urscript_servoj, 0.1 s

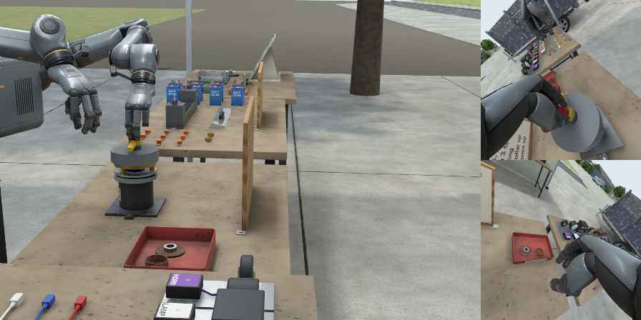R joints 127 84 -116 117 81 -67 79, 604 -264 292, 1 1 -100, 93 -37 1, 33, tips 17 22 123, 26 71 124, 6 71 124, -13 40 67. L joints 99 63 -85 112 106 -44 5, 553 3 212, -2 -3 -100, -46 89 -1, 13, tips 17 -31 124, 25 -61 125, 6 -60 124, -14 -43 56. Torso joints 541. Base. Camera 1490 -1343 591, -40 87 -27, 91 42 1
servoj([2.2099, 1.4704, -2.0184, 2.0366, 1.4085, -1.1749, 1.3728]) # right
rq_move(167) # right
set_thumb([0.017, 0.022, 0.123]) # right
set_index([0.026, 0.071, 0.124]) # right
set_middle([0.006, 0.071, 0.124]) # right
set_ring([-0.013, 0.040, 0.067]) # right
servoj([1.7351, 1.1072, -1.4909, 1.9560, 1.8451, -0.7761, 0.0956]) # left
rq_move(220) # left
set_thumb([0.017, -0.031, 0.124]) # left
set_index([0.025, -0.061, 0.125]) # left
set_middle([0.006, -0.060, 0.124]) # left
set_ring([-0.014, -0.043, 0.056]) # left
set_torso([0.541])
set_base([0.000, 0.000, 0.0000])

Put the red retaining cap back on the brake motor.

servoj([2.2091, 1.4694, -2.0186, 2.0352, 1.4087, -1.1740, 1.3724]) # right
rq_move(168) # right
set_middle([0.006, 0.071, 0.125]) # right
servoj([1.7306, 1.1048, -1.4948, 1.9562, 1.8386, -0.7706, 0.0964]) # left
rq_move(255) # left
set_thumb([0.020, -0.051, 0.117]) # left
set_index([0.024, -0.049, 0.121]) # left
set_middle([0.006, -0.051, 0.121]) # left
set_ring([-0.013, -0.043, 0.056]) # left
